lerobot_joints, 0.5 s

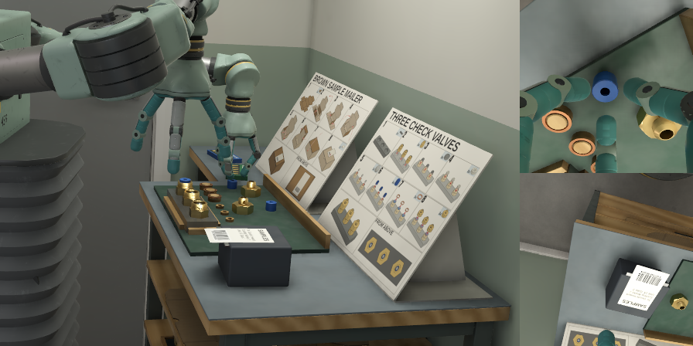R joints 104 35 -80 117 -115 125 131, 403 -135 256, 0 0 -100, 0 100 0, 142, tips 0 -82 147, 71 41 147, -71 41 147. L joints 77 68 -83 70 -125 101 -15, 485 567 51, 0 0 -100, 97 25 0, 31, tips 0 24 146, 21 -11 147, -20 -12 147. Torso joints 330. Base. Camera 502 -1451 572, 2 97 -25, 100 0 7
{"right_j1.pos": 104.0, "right_j2.pos": 35.4, "right_j3.pos": -80.2, "right_j4.pos": 117.2, "right_j5.pos": -115.2, "right_j6.pos": 124.9, "right_j7.pos": 130.9, "right_grip.pos": 100, "right_thumb_x.pos": 0.0, "right_thumb_y.pos": -81.8, "right_thumb_z.pos": 146.7, "right_index_x.pos": 70.7, "right_index_y.pos": 40.8, "right_index_z.pos": 146.7, "right_middle_x.pos": -70.7, "right_middle_y.pos": 40.8, "right_middle_z.pos": 146.7, "left_j1.pos": 77.1, "left_j2.pos": 67.6, "left_j3.pos": -82.5, "left_j4.pos": 69.6, "left_j5.pos": -124.5, "left_j6.pos": 101.0, "left_j7.pos": -15.1, "left_grip.pos": 22, "left_thumb_x.pos": 0.0, "left_thumb_y.pos": 24.0, "left_thumb_z.pos": 146.2, "left_index_x.pos": 20.5, "left_index_y.pos": -11.5, "left_index_z.pos": 146.5, "left_middle_x.pos": -20.5, "left_middle_y.pos": -11.9, "left_middle_z.pos": 147.0, "t1.pos": 329.5, "forward.pos": 0.0, "left.pos": 0.0, "turn_left.pos": 0.0}

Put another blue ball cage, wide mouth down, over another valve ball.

{"right_j1.pos": 104.0, "right_j2.pos": 35.4, "right_j3.pos": -80.2, "right_j4.pos": 117.2, "right_j5.pos": -115.2, "right_j6.pos": 124.9, "right_j7.pos": 130.9, "right_grip.pos": 100, "right_thumb_x.pos": 0.0, "right_thumb_y.pos": -81.8, "right_thumb_z.pos": 146.7, "right_index_x.pos": 70.7, "right_index_y.pos": 40.8, "right_index_z.pos": 146.8, "right_middle_x.pos": -70.7, "right_middle_y.pos": 40.8, "right_middle_z.pos": 146.8, "left_j1.pos": 74.2, "left_j2.pos": 67.1, "left_j3.pos": -82.0, "left_j4.pos": 68.8, "left_j5.pos": -123.4, "left_j6.pos": 97.7, "left_j7.pos": -13.9, "left_grip.pos": 22, "left_thumb_x.pos": 0.0, "left_thumb_y.pos": 23.2, "left_thumb_z.pos": 146.2, "left_index_x.pos": 20.4, "left_index_y.pos": -11.2, "left_index_z.pos": 146.5, "left_middle_x.pos": -20.6, "left_middle_y.pos": -11.8, "left_middle_z.pos": 146.9, "t1.pos": 329.5, "forward.pos": -0.2, "left.pos": -0.1, "turn_left.pos": 0.0}
